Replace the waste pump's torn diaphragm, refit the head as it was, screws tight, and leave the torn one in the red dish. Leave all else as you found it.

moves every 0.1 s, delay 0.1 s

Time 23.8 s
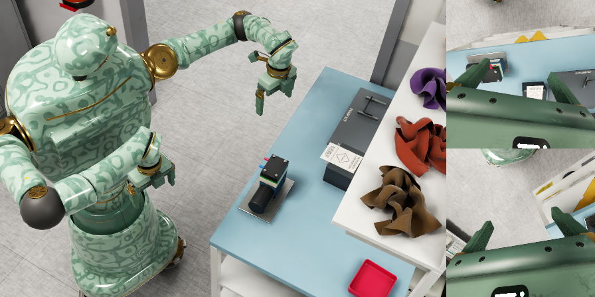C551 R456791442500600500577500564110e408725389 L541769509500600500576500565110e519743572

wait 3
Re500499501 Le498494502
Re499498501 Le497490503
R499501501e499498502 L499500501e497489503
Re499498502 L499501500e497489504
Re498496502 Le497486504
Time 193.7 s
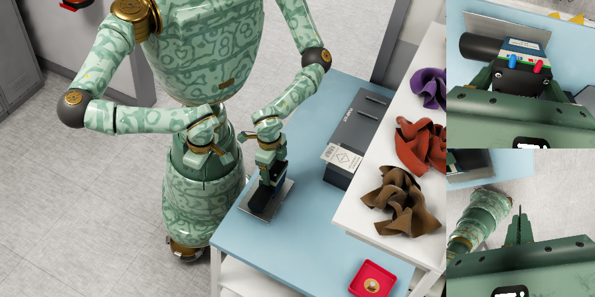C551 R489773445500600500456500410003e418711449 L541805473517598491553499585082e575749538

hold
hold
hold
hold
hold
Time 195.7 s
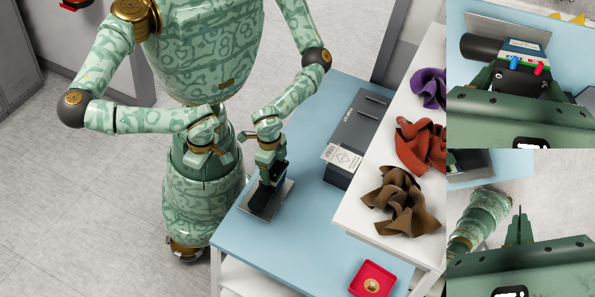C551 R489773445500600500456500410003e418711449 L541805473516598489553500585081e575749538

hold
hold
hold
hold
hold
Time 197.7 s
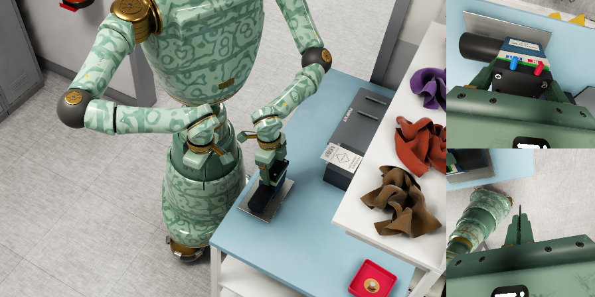C551 R489773445500600500457500410003e418711449 L541806473516598489553501585081e575749538

hold
hold
hold
hold
hold
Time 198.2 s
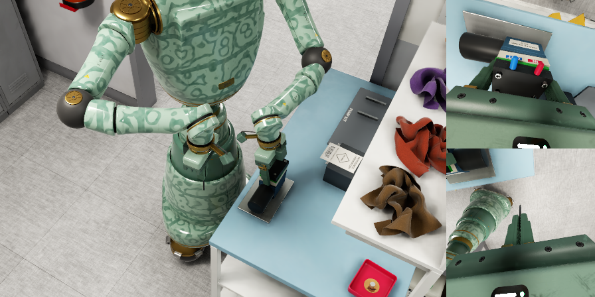C551 R489773445500600500457500410003e418711449 L541806473516598489553501585081e575749538

hold
hold
hold
hold
hold
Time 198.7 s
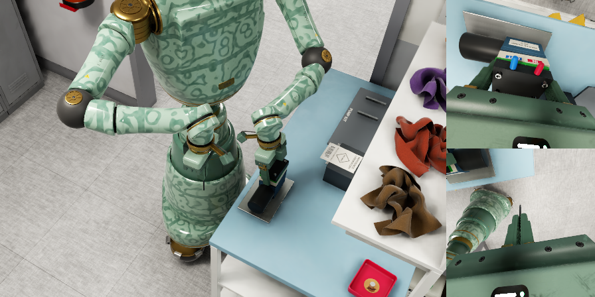C551 R489773445500600500457500410003e418711449 L541806473516598489553501585081e575749538

hold
hold
hold
hold
hold
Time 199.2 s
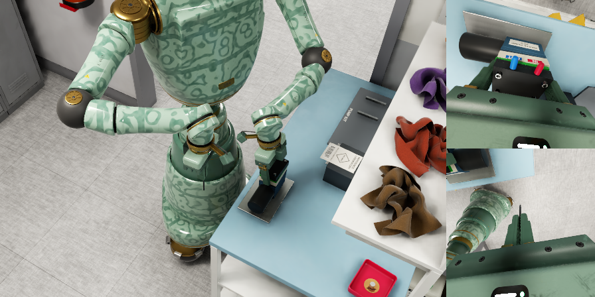C551 R489773445500600500457500410003e418711449 L541806473516598489553501585081e575749538

hold
hold
hold
hold
hold
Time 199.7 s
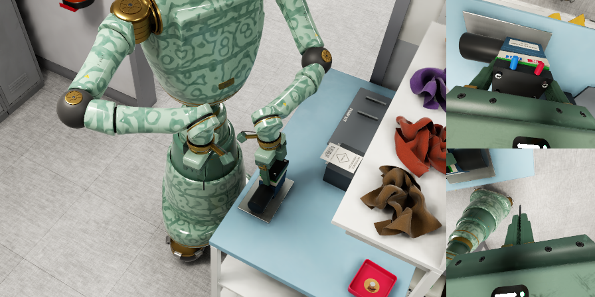C551 R489773445500600500457500410003e418711449 L541806473516598489553501585081e575749538

hold
hold
hold
hold
hold
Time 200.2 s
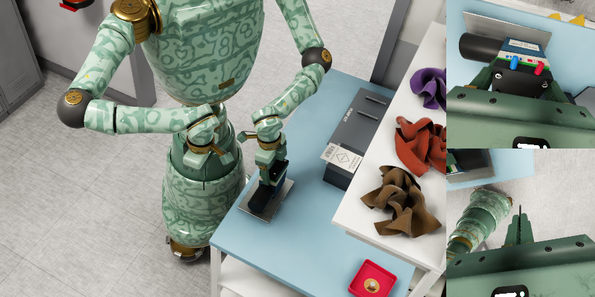C551 R489773445500600500457500410003e418711449 L541806473516598489553501585081e575749538

hold
hold
hold
hold
L501500500
L501499500
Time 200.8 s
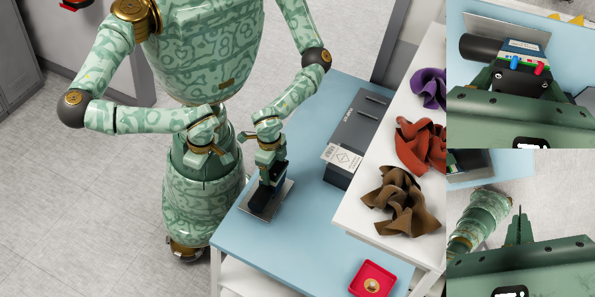C551 R489773445500600500456500410003e418711449 L541806473516598490553500585080e575749538

hold
L501498500500500500516
hold
hold
L500500501
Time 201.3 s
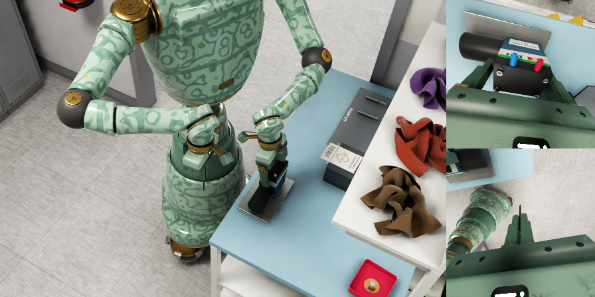C551 R489773445500600500456500410003e418711449 L542805473515598491553500585096e575749538

hold
hold
L499499501
L499494501
L500488500500501500500
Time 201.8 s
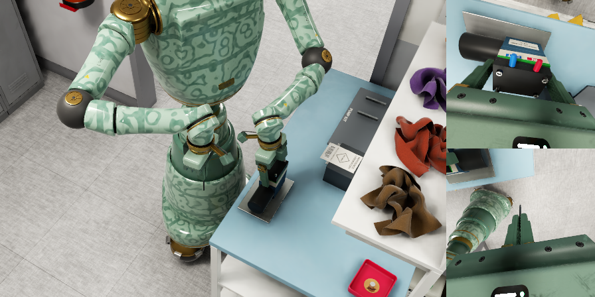C551 R489773445500600500456500410003e418711449 L541805473516598491553499585096e575749538

L500485500500502500500
L500486500500502500500
L500491500
hold
hold
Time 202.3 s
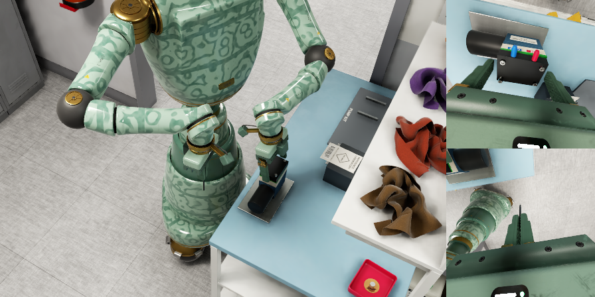C551 R489773445500600500456500410003e418711449 L542799473515598490555500584096e576747537

hold
hold
hold
hold
hold
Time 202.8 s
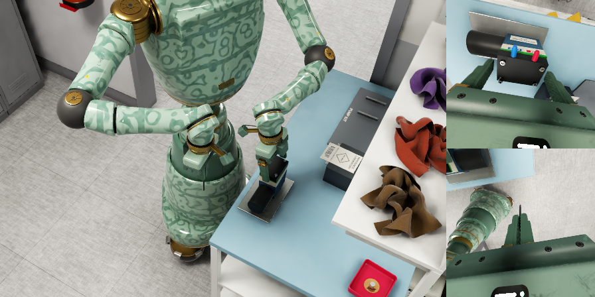C551 R489773445500600500457500410003e418711449 L541799473515598491555499584096e576747537

hold
hold
hold
hold
hold
hold
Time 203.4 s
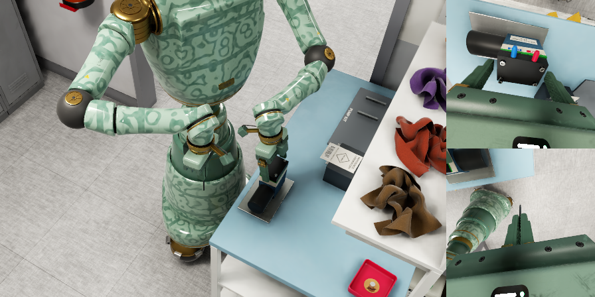C551 R489773445500600500457500410003e418711449 L541799473515598491555499584096e576747537

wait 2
L500500500500499500500
L501500499500498501460
L501500500500498501460
L500499500500499500460
L500499501500500500490
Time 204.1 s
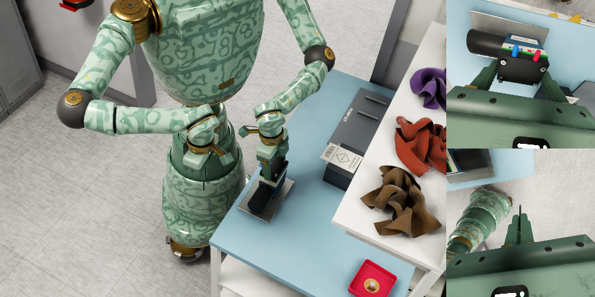C551 R489773445500600500456500410003e418711449 L542799473515599491553500585079e576747537

L500500501500500500490
L500500501500500500490
hold
hold
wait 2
L500500501
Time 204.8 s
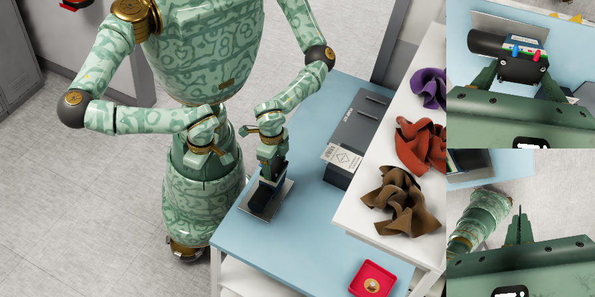C551 R489773445500600500457500410003e418711449 L542799473514598490553501585079e577747537

L500500501501499499500
L500500501501498499500
L500500501501497498500
L500500501500496497500
hold
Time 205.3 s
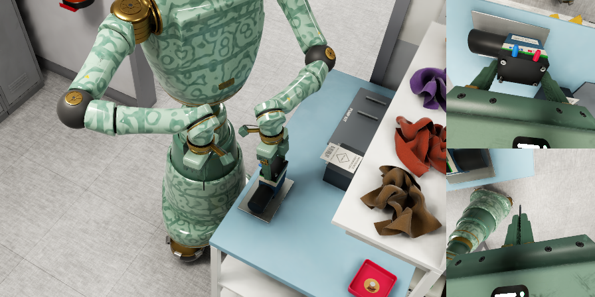C551 R489773445500600500457500410003e418711449 L541799473514598489553502585079e577747538

hold
L501502500
L501503500
L502504500503498497500
hold
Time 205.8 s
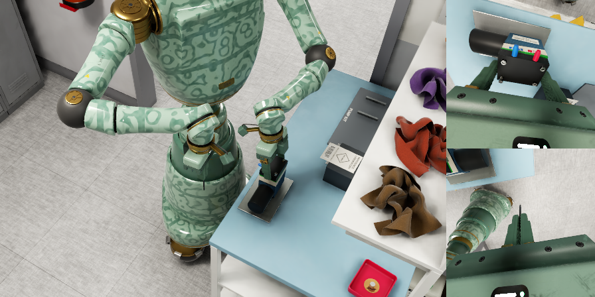C551 R489773445500600500457500410003e418711449 L541799473514598487552504586079e577747538

L502504500
hold
hold
hold
hold
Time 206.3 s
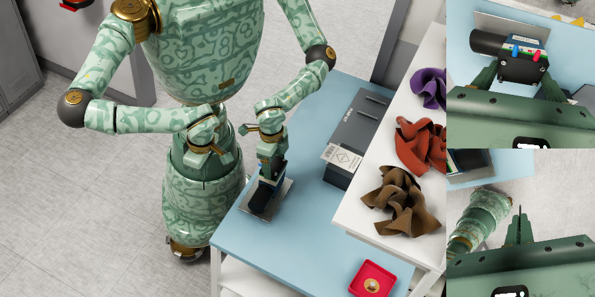C551 R489773445500600500457500410003e418711449 L541799473513598487551504586079e578747538

hold
L502503500504499496517
L502501500
hold
L500499500
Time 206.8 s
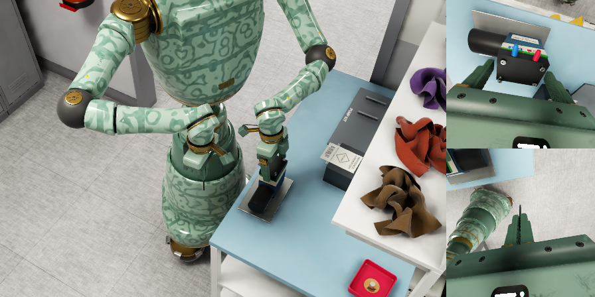C551 R489773445500600500456500410003e418711449 L542799473515598489551502586096e577747538

hold
hold
hold
hold
hold
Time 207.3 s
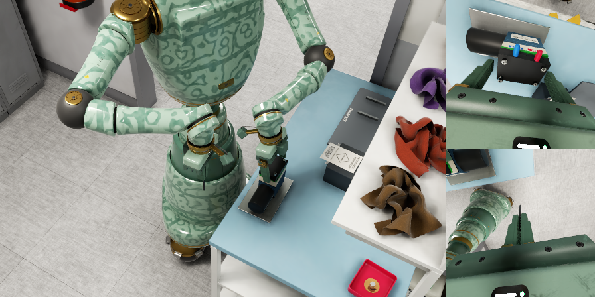C551 R489773445500600500456500410003e418711449 L542799473517598491550500586096e576746536

hold
hold
hold
hold
R505494503500507500500 L500491500
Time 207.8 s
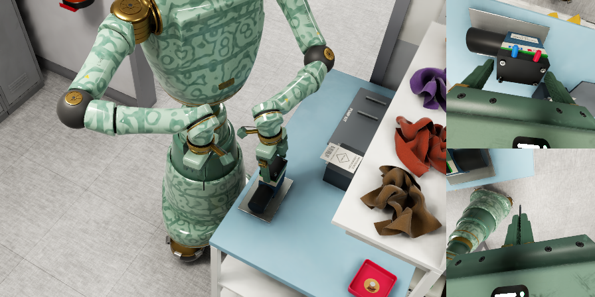C551 R489773445500600500456500410003e418711449 L542799473517598491550499586096e576746536

R512489506500515500500 L500483500499499501500
R526488513500527500500 L503477502495494503500
R540489520500538500500 L508474504490489506500
R548495523500544500500 L513478506485483511500
R551502525500547500500 L515483508481478516460
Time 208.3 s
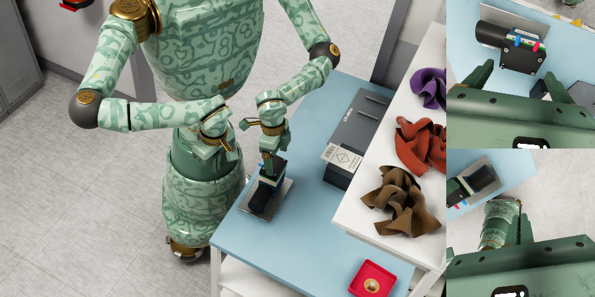C551 R500769450500600500426500433003e428708446 L543790473513598485543508590096e582744538

R551507525500548499500 L515485509481476519460e524519544
R550509525500549499500 L515485509482476521460
R548510524500546499500 L516486508483477522460
R545510523500543499500 L517487507484477524500
R534508518501533499500 L514495502485478526500
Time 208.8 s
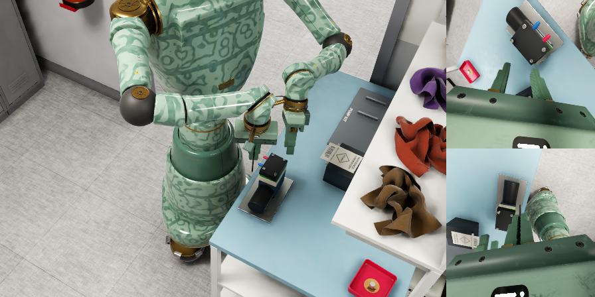C551 R527772462500600500401500514003e458705447 L551781477491589455493545589023e594752561

R521505511501521499500 L508503496486480528500
R509502504500510500500 L497510490488482529500
L487514486489484530500
L482515485490485532500
L481514486491486533500
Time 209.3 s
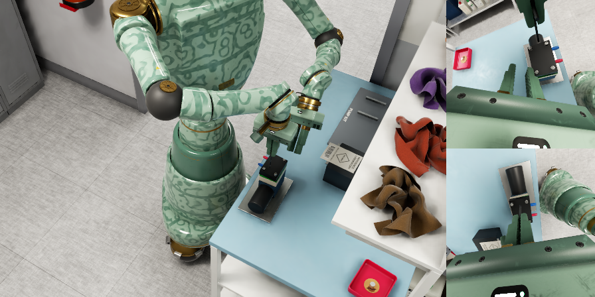C551 R538775467500600500412500547003e470705450 L553783474470565430438543566020e590763581

L481513486492489533500
L481511487493491531500
L486508490495494524500
L491506494497496516500
R500500501500501500500 L496502497499498508500
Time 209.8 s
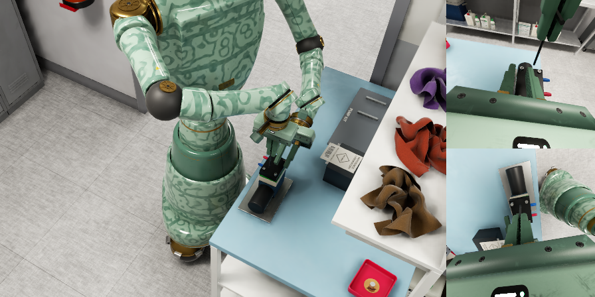C551 R538775466500600500412500547003e470705450 L544789467456535417413506549020e578772585

hold
hold
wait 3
L498500500
hold
hold
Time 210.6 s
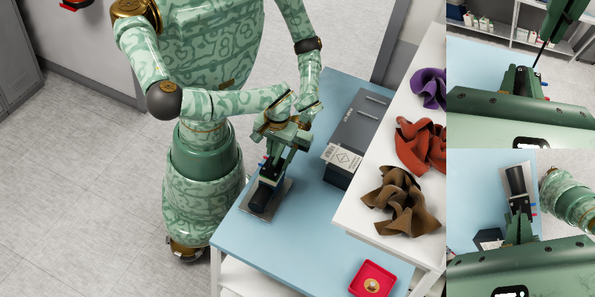C551 R538775467500600500412500548003e470705450 L543789467455531416412500547020e576773585

L500499501
hold
L500500500499501501496
L497501497499501504500
L496503494499500506500
L496504493498500506500
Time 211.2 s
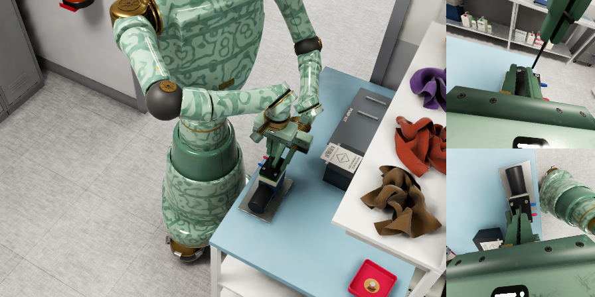C551 R538775467500600500412500548003e470705450 L543790466453529416412497548016e576773584

L496503493498500505500
L496503494499500503500
R500500500 L496503495
R500503500
R500507500 L499500499500500500484
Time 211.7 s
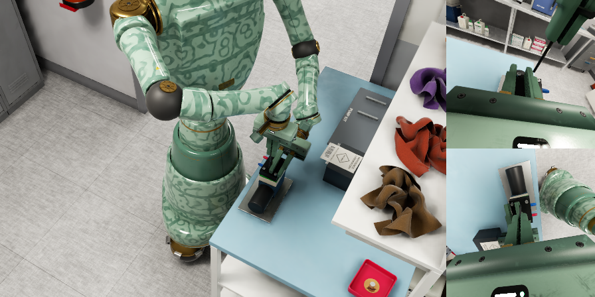C551 R538775466500600500412500548003e470705450 L540791462452524416413492548016e574773581

R500509500
R500508500
R501507500
R501505500
R501505500
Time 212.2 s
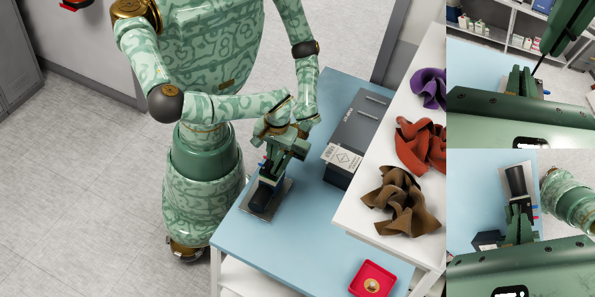C551 R538779466500600500412500548003e471707450 L541791462452524416413492548007e574773581

R500504500
R500503500
hold
hold
R499502501
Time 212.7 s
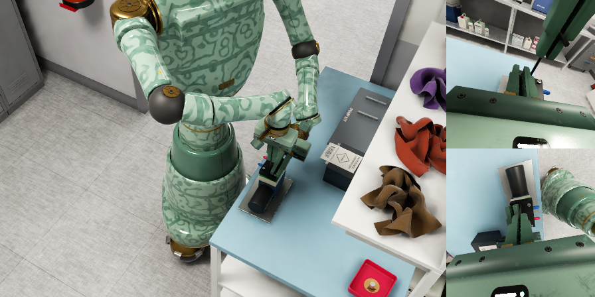C551 R539781466500600500412500548003e471709451 L541792462452524416413492548007e574773581

hold
hold
hold
hold
hold
